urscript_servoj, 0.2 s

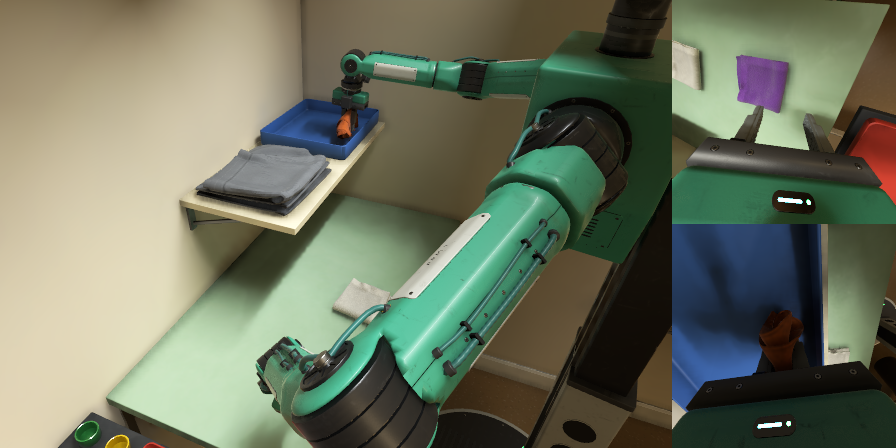R joints 69 37 -62 58 68 -91 -82, 757 -378 395, 5 2 -100, -99 -16 -5, 18. L joints 42 76 -92 103 89 -33 28, 386 404 160, 7 -37 -93, -16 91 -38, 60. Torso joints 939. Base. Camera 63 836 953, 43 -71 -56, -85 -53 2
servoj([1.2059, 0.6371, -1.0820, 1.0201, 1.1906, -1.5802, -1.4362]) # right
rq_move(213) # right
servoj([0.7357, 1.3216, -1.5989, 1.7988, 1.5491, -0.5779, 0.4890]) # left
rq_move(117) # left
set_torso([0.939])
set_base([0.000, 0.000, 0.0000])

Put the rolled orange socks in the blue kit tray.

servoj([1.2128, 0.6008, -1.0917, 0.9528, 1.1762, -1.5641, -1.4623]) # right
rq_move(222) # right
servoj([0.7356, 1.3215, -1.5989, 1.7984, 1.5501, -0.5779, 0.4881]) # left
set_base([0.000, 0.000, 0.0004])
